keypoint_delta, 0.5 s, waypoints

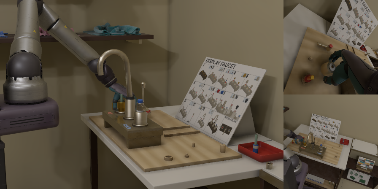R -68 437 1740, 0 100 0, 100 0 -6, 58, tips 15 10 124, 24 83 125, 6 83 126, -10 41 65, -21 39 59. Base. Camera 479, 0 20 98, 100 0 0

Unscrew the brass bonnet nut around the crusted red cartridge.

R499420479495500501504500500t500500500i500500500m500500500r500500500l500500500 B500500500
